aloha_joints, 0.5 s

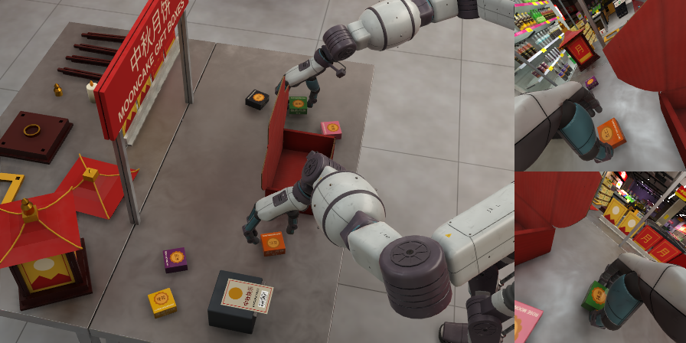R joints 66 60 -62 98 50 -48 29, 741 -350 832, 0 0 -100, 98 22 0, 53, tips 21 21 153, 30 95 154, 6 94 154. L joints 103 48 -108 110 38 -73 101, 715 211 871, 0 0 -100, -92 -39 0, 75, tips 21 -11 153, 30 -106 155, 6 -106 154. Torso joints 499. Base. Camera 538 1250 2246, 14 -66 -74, -98 -21 0
[1.801, 0.836, -1.885, 1.918, 0.656, -1.275, 1.763, 0.63, 0.021, -0.011, 0.153, 0.030, -0.106, 0.155, 0.006, -0.106, 0.154, 1.151, 1.051, -1.079, 1.710, 0.879, -0.834, 0.512, 0.45, 0.021, 0.021, 0.153, 0.030, 0.095, 0.154, 0.006, 0.094, 0.154, 0.499, 0.000, 0.000, 0.000]

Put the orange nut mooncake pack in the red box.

[1.803, 0.837, -1.884, 1.919, 0.657, -1.276, 1.763, 0.63, 0.021, -0.011, 0.153, 0.030, -0.106, 0.155, 0.006, -0.106, 0.154, 1.188, 1.071, -1.057, 1.920, 0.795, -1.024, 0.734, 0.32, 0.022, 0.028, 0.152, 0.030, 0.088, 0.154, 0.006, 0.090, 0.153, 0.498, 0.000, 0.000, 0.000]
